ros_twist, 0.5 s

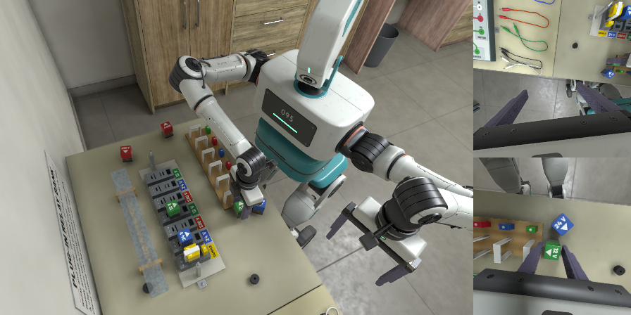R 354 59 39, 0 0 -100, 31 95 0, 50. L 335 390 278, 0 0 -100, 0 -100 0, 128. Base. Camera 753 350 952, -46 -40 -80, -74 67 10

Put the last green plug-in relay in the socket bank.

right_twist: {linear: {x: 0.000, y: 0.000, z: -0.001}, angular: {x: 0.00, y: 0.00, z: 0.00}}
right_gripper: {position: 0.024}
left_twist: {linear: {x: 0.000, y: 0.000, z: 0.000}, angular: {x: 0.00, y: 0.00, z: 0.00}}
left_gripper: {position: 0.128}
cmd_vel: {linear: {x: 0.000, y: 0.000}, angular: {z: 0.000}}
